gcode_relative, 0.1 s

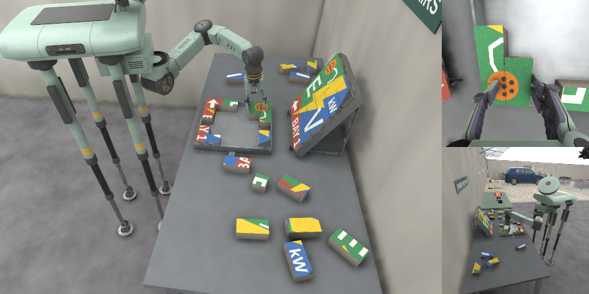R 661 -70 61, 12 -3 -99, -96 25 -12, 61. Base. Camera 373 -1123 858, 8 70 -71, 99 -13 -2

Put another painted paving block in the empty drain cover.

G91 G1 X-1.6 Y-0.1 Z4.0 A0.0 B0.0 C0.0 S60.8
